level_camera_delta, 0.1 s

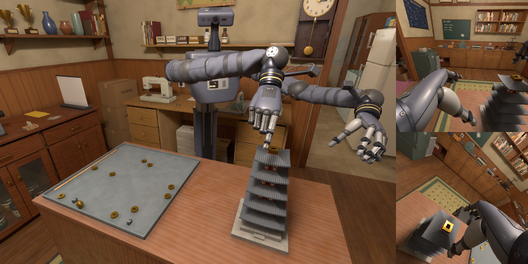R 188 243 483, -2 100 -3, -37 -3 -93, 72, tips 15 -12 123, 16 106 124, 6 44 77, -10 40 66, -21 39 60. L 419 287 490, -67 71 -21, -1 28 96, 96, tips 15 12 123, 21 -106 124, 4 -106 125, -13 -107 122, -28 -104 102. Base. Camera 580, -1 42 91, 100 1 0

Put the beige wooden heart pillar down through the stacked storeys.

R500500500500500500501t500500500i500500500m500500498r500500499l500500500 L500500500 B500500500
